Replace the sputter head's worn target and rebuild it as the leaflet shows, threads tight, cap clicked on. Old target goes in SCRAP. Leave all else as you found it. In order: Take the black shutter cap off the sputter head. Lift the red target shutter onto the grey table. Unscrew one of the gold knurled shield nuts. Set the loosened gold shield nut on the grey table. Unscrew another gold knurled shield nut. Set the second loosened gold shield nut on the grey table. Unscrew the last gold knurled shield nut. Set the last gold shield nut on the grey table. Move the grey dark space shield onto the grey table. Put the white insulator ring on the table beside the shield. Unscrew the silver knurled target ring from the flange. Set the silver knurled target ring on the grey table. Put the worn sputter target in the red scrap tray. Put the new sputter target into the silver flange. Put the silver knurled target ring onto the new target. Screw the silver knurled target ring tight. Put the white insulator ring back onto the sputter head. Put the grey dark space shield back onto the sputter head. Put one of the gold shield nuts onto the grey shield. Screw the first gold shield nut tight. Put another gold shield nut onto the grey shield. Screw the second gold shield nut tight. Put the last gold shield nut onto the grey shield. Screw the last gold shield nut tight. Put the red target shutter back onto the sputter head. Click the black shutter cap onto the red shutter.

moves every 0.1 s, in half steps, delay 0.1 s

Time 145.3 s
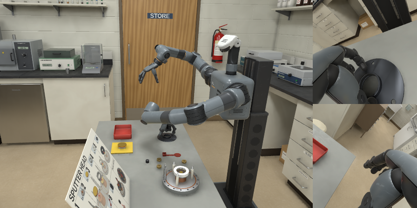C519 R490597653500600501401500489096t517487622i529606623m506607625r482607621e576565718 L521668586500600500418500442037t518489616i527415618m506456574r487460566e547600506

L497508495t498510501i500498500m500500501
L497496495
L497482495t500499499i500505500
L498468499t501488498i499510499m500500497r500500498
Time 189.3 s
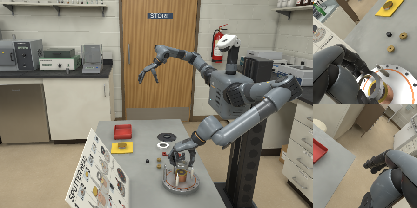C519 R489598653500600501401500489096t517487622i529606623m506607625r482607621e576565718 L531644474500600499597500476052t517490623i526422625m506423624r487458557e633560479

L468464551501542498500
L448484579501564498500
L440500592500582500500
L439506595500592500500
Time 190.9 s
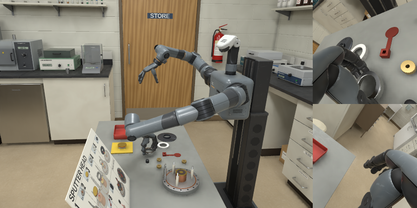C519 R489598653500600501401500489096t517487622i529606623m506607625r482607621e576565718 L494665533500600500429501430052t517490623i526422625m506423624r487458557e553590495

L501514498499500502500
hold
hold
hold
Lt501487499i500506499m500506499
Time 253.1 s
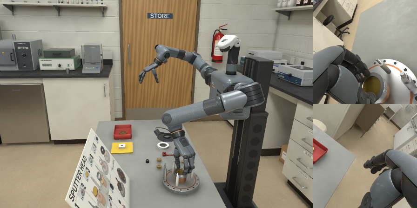C519 R489597654500600500401500489096t517487622i529606623m506607625r482607621e576565718 L531652473499600499454501589031t517477624i526429625m506430624r487460566e595566474

L499512498501610498500m500500501
L501512498501610498500
L504512499500610500500
L504512499500608500500t497502500i500501501e602508515
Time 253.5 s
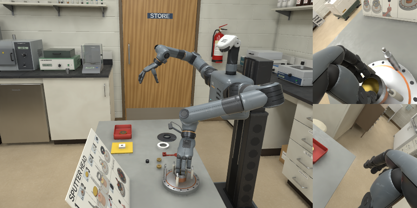C519 R489598654500600500401500489096t517487622i529606623m506607625r482607621e576565718 L530652473499600500532500595029t519475624i526429625m506431624r487460566e614566473

L504512499498604499500
L500506500499584502500t497503500m500496501
L499496498500542500500t500501500i500502499m500495501
L498492499501504498500i500502499m500496500
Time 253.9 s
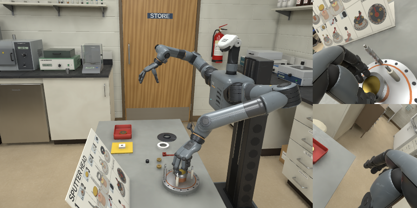C519 R489597653500600501401500489096t517487622i529606623m506607625r482607621e576565718 L531652473499600500583501556031t516477624i526429626m506430625r487460566e632567477

L499492502501476498500t501499500m500499500
L501496502502448501500i500499500m500501500
L502500501502420499500
L499504498501400498500
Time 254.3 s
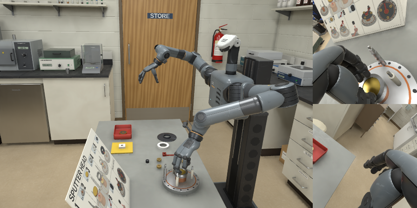C519 R489597654500600501401500489096t517487622i529606623m506607625r482607621e576565718 L531651473500600501565500576031t517477624i526430625m506430625r487460566e630566476

L496504499501392498500
L498502501501392498500
L501498502501394496500
L501498502501414496500
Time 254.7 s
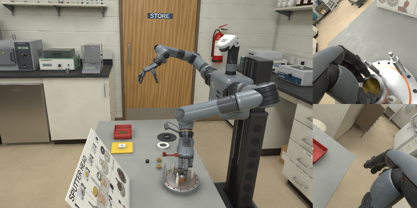C519 R489598653500600501401500489096t517487622i529606623m506607625r482607621e576565718 L530651473499600501492499600031t517477624i526430625m506430625r487460566e610565473

L499500502501454498500
hold
hold
hold
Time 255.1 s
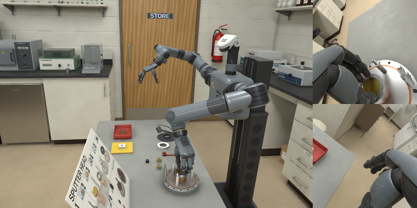C519 R489598653500600501401500489096t517487622i529606623m506607625r482607621e576565718 L530651473499600500462500593031t517477624i526430625m506430625r487460566e600566473

L500500500499500498500t500505500i500495500m500495500
Lt500510500i501490500m500490500
L500500500499500498500t500515500i501485500m500485500
Lt500516500i501485500m500484500
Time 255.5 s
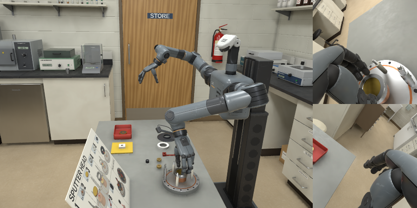C519 R489598653500600501401500489096t517487622i529606623m506607625r482607621e576565718 L531651473501600499462501593044t517483624i526423625m506423625r487460566e599566473

hold
hold
L500498500i500498500
hold
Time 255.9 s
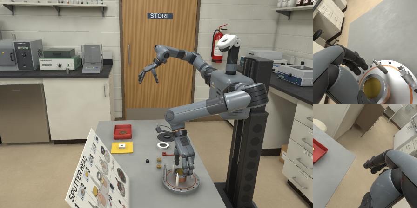C519 R489598653500600501401500489096t517487622i529606623m506607625r482607621e576565718 L531651473501600499462501593070t517496624i527410625m506410625r487460566e599566473

hold
L502500501
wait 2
L500508500
L500516500
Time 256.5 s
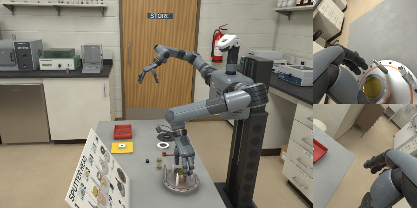C519 R489598653500600501401500489096t517487622i529606623m506607625r482607621e576565718 L531651473501600499462501593071t517497624i528410625m506410625r487460566e599566473

L500518500
L500514500
L500510500
L500508500
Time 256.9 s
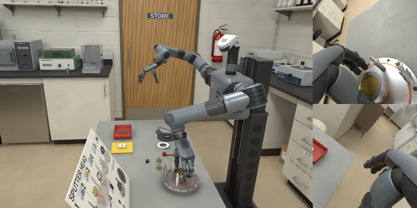C519 R489598653500600501401500489096t517487622i529606623m506607625r482607621e576565718 L531654473501600499462501593071t516497624i528410625m506410625r487460566e598567473

hold
hold
hold
L500500500t500495500i500504500m500505500
hold
